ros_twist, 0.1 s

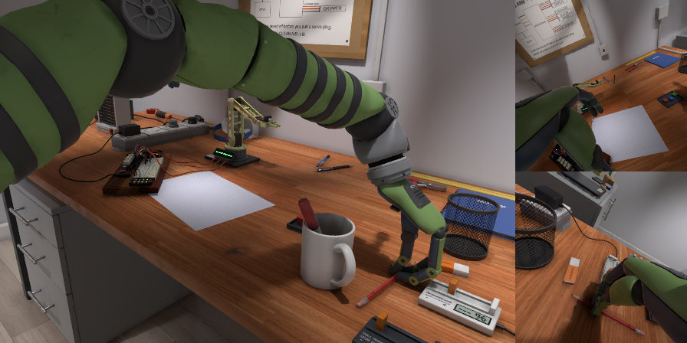R 783 -337 767, 3 13 -99, -11 -99 -13, 0, tips 15 34 146, 23 49 143, 6 50 143. L 673 178 1021, 0 -17 -98, -100 0 0, 104, tips 15 19 143, 23 -100 144, 6 -100 144. Camera 240 -502 1110, 71 62 -33, 67 -75 2

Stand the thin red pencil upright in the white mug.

right_twist: {linear: {x: 0.043, y: -0.025, z: 0.033}, angular: {x: -0.10, y: -0.15, z: -0.17}}
right_gripper: {position: 0.000}
right_thumb: {thumb_x: 0.000, thumb_y: 0.000, thumb_z: 0.000}
right_index: {index_x: 0.000, index_y: 0.000, index_z: 0.000}
right_middle: {middle_x: 0.000, middle_y: 0.000, middle_z: 0.000}
left_twist: {linear: {x: 0.000, y: 0.000, z: 0.000}, angular: {x: 0.00, y: 0.00, z: 0.00}}
left_gripper: {position: 0.104}
left_thumb: {thumb_x: 0.000, thumb_y: 0.000, thumb_z: 0.000}
left_index: {index_x: 0.000, index_y: 0.000, index_z: 0.000}
left_middle: {middle_x: 0.000, middle_y: 0.000, middle_z: 0.000}
